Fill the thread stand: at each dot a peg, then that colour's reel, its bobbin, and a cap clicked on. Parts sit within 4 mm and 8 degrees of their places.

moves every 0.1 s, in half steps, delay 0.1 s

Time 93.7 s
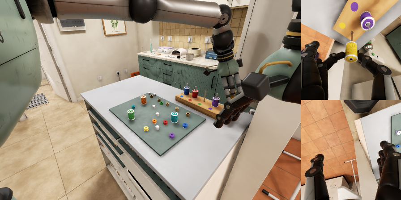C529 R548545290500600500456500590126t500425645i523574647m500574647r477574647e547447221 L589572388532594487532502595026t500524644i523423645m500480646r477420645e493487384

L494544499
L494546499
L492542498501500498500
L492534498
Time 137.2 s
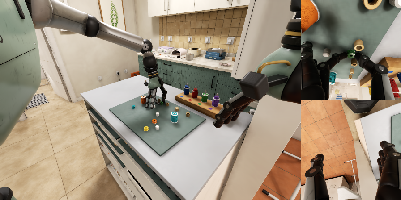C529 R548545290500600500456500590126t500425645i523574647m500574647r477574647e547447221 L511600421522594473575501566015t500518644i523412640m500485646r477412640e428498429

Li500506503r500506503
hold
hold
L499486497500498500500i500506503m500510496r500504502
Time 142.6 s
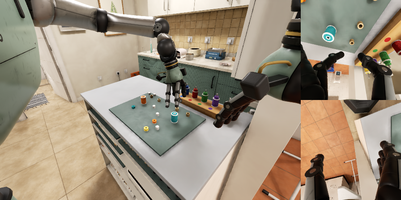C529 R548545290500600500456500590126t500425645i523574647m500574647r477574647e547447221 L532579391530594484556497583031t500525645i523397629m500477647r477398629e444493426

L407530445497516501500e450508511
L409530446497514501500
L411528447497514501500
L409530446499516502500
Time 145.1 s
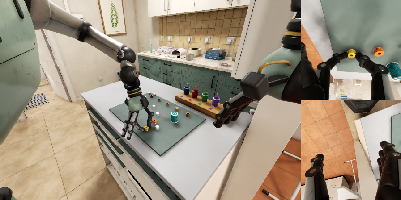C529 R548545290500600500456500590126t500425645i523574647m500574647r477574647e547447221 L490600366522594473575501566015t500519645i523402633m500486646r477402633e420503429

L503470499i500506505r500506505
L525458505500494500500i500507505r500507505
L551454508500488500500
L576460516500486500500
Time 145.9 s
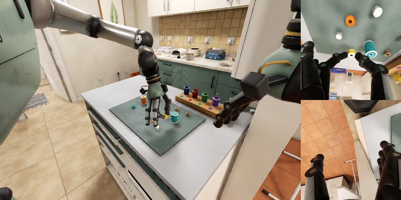C529 R548545290500600500456500590126t500425645i523574647m500574647r477574647e547447221 L512587371525594476566501575015t500518645i523414641m500486646r477414641e434499428

L602474524501484498500i500503502e577488477
L604474523501484498500i500499499r500502501e575490474
L602476524500484500500i500499499e575490469
L603474522500486500500
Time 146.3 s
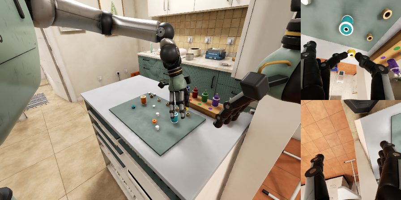C529 R548545290500600500456500590126t500425645i523574647m500574647r477574647e547447221 L538581377528594480556501583015t500518645i523416643m500486646r477418644e451496423

L603474522501486498500i500502501r500501500
L602474524501484498500
L600474523501484498500i500503501r500501500
L602474524501484498500r500502501
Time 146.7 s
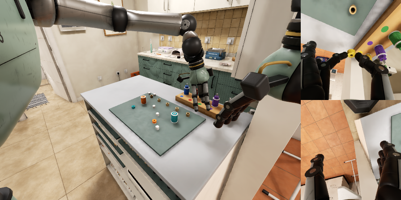C529 R548545290500600500456500590126t500425645i523574647m500574647r477574647e547447221 L558577382530594483547501588015t500518645i523417643m500486646r477419644e467494414

L602476524503484499500
L589482521503484499500i500503501r500503501
L576486516501486498500
L555494513501490498500
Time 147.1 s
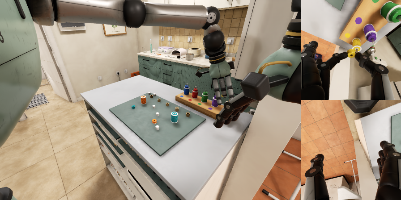C529 R548545290500600500456500590126t500425645i523574647m500574647r477574647e547447221 L580573386531594487537501593015t500518645i523420644m500486646r477421645e484490397

L532500509
L510502506
L499500502501498498500
L495498501
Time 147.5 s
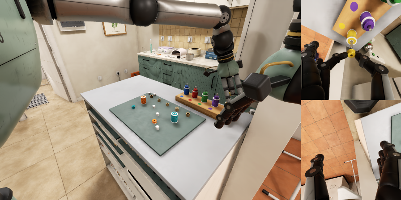C529 R548545290500600500456500590126t500425645i523574647m500574647r477574647e547447221 L589572388532594488533501594015t500518645i523422645m500486646r477423645e494489383

hold
hold
hold
hold
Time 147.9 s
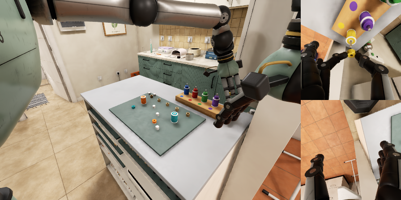C529 R548545290500600500456500590126t500425645i523574647m500574647r477574647e547447221 L589572388533594489532500595015t500518645i523422645m500486646r477423645e494489383

L489498499
L487498499
hold
hold
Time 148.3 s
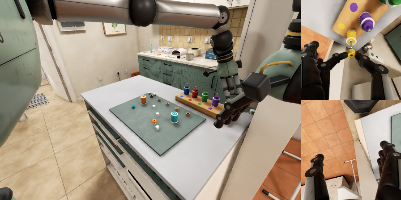C529 R548545290500600500456500590126t500425645i523574647m500574647r477574647e547447221 L589572388533594489532500595015t500518645i523422645m500486646r477423645e493489385

hold
hold
L496508495505500499500
L497518494511500497500
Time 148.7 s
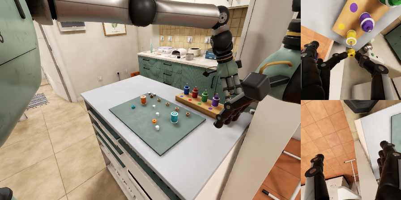C529 R548545290500600500456500590126t500425645i523574647m500574647r477574647e547447221 L589573388533594489532500595015t500518645i523422645m500486646r477423645e493489385

L497518494508500498500
L495514497
L494516499
L494520499
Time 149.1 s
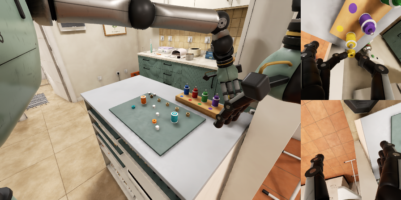C529 R548545290500600500456500590126t500425645i523574647m500574647r477574647e547447221 L589576388534594494532495595015t500518645i523422645m500486646r477423645e492491385

L494522499
L494520499
L493512500
L494506499t500493497m500508497
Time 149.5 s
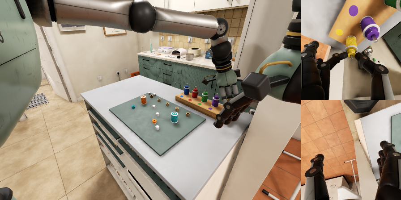C529 R548545290500600500456500590126t500425645i523574647m500574647r477574647e547447221 L589581388534594494532495595015t500518645i523422645m500486646r477423645e492494384

L494504499t500498499m500503499
L494502499t500501500m500499500
hold
Lt500501500
Lt500501500m500499500
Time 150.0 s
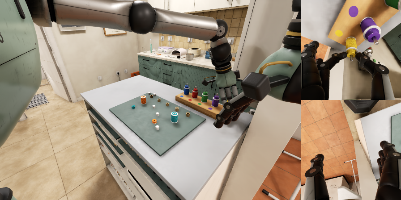C529 R548545290500600500456500590126t500425645i523574647m500574647r477574647e547447221 L589583388534594494532495595018t500520645i523422645m500484646r477423645e492495384

Lt500503500m500497500
Lt500507500i500492496m500492500r500492496
Lt500506500i500484491m500494500r500486493
Lt500503500i500483490r500486492
L494494499t500498500i500485490m500501500r500487491
L494482499i500490492r500487491
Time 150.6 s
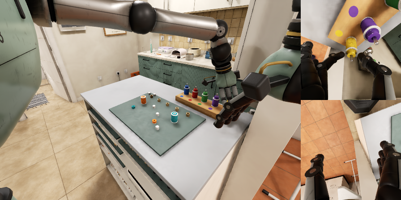C529 R548545290500600500456500590126t500425645i523574647m500574647r477574647e547447221 L589583388534594494532495595031t500526645i523409638m500477647r477412640e492495384

L492466502i500493494r500491493
L481452510500504500500r500493495
L464448519500508500500
L436468539499510502500r500496496
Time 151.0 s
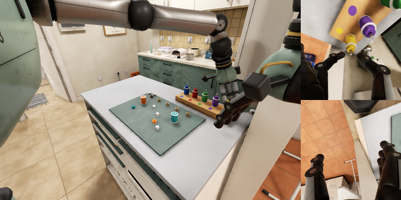C529 R548545290500600500456500590126t500425645i523574647m500574647r477574647e547447221 L588577388534594493533495594026t500523645i523399630m500479646r477401632e490492388

L414490554497512501500r500497497
L404504563497514501500
L404508563497514501500r500496497e420496572
L406510559497514501500i500499500e424500560
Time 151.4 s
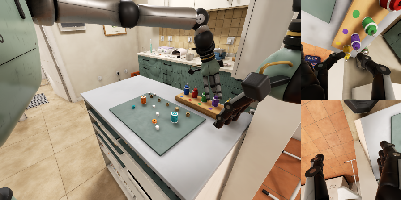C529 R548545290500600500456500590126t500425645i523574647m500574647r477574647e547447221 L572573399533594490541495591026t500523645i523398629m500479646r477400632e475490407

L406510559497514501500r500497498e422504552
L407510558497514501500e424504544
L406510559499512502500e430498538
L406510559499512502500
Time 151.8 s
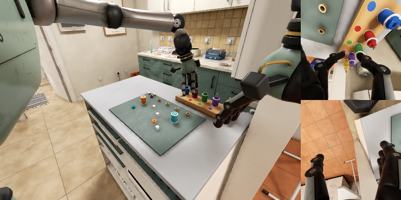C529 R548545290500600500456500590126t500425645i523574647m500574647r477574647e547447221 L552575413531594485550497586026t500523645i523397629m500479646r477396628e457490421

L408510560499514502500
L408512560499514502500
L409510559497512501500
L409510559497512501500
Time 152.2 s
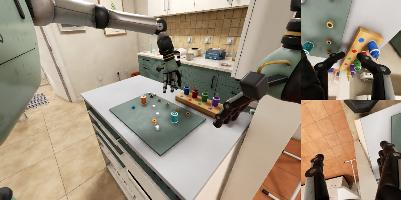C529 R548545290500600500456500590126t500425645i523574647m500574647r477574647e547447221 L532578426529594482559498581026t500523645i523397629m500479646r477398630e441490427

L407510558499514502500
L409512559500514500500
L410516557500512500500
L411524555499512502500
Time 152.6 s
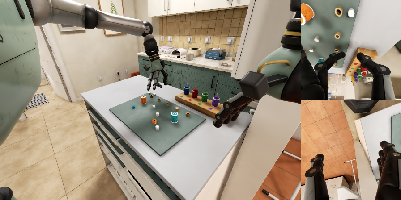C529 R548545290500600500456500590126t500425645i523574647m500574647r477574647e547447221 L515580438527594478566499576026t500523645i523397629m500479646r477398630e427489430

L416532554499512502500
L434542543499512502500
L455548527499512502500
L477542512
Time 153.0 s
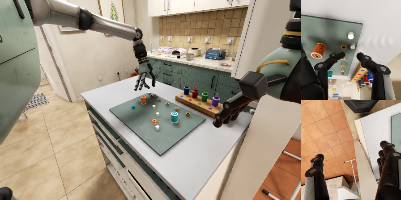C529 R548545290500600500456500590126t500425645i523574647m500574647r477574647e547447221 L495588452524594474573500568026t500523645i523397629m500479646r477398630e421490431

L491530504
L497516498
hold
hold
